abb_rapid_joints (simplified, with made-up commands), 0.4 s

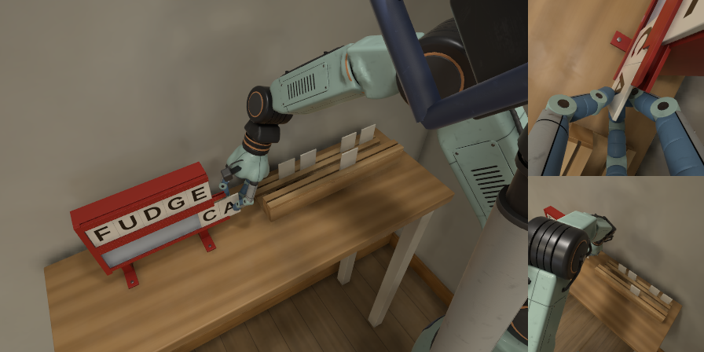R joints -34 30 92 28 48 3, 398 402 97, -14 41 -90, 97 23 -5, 0, tips 0 -10 146, 5 4 146, -5 4 146. Torso joints 283. Base. Camera -154 444 765, 67 -14 -73, -25 -97 -5
MoveAbsJ [-34.1,30.0,92.1,28.2,48.3,2.8], v10, fine, tool0;
g_MoveTo 0.0;
Set_thumb [0.0,-9.8,146.4];
Set_index [5.5,4.1,146.0];
Set_middle [-5.5,4.4,145.7];
Set_torso [282.6];
Set_base [0.0,0.0,0.0];

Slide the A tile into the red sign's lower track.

MoveAbsJ [-36.2,31.2,90.4,27.8,48.0,5.2], v60, fine, tool0;
g_MoveTo 5.3;
Set_thumb [0.0,6.1,137.9];
Set_index [-11.1,-6.7,133.2];
Set_middle [11.8,-6.9,132.6];
Set_base [0.0,0.1,0.0];
